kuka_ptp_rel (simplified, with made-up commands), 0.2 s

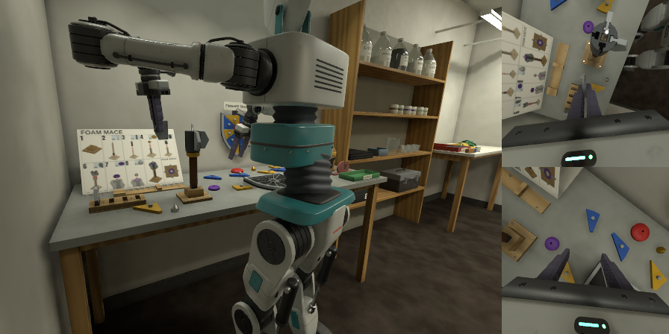R joints 66 45 -76 121 54 -84 60, 466 -140 908, 37 9 -92, 24 -97 0, 78. L joints 98 56 -83 102 100 -95 -32, 464 252 1049, 4 -13 -99, -98 -19 -2, 6. Torso joints 390. Base. Camera -383 644 1100, 67 -71 -21, -72 -69 3

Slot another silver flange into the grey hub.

L: PTP_REL {A1 3.12, A2 -2.78, A3 0.40, A4 -0.21, A5 3.33, A6 -2.45, A7 -4.67}
L: GRIP(0.0)
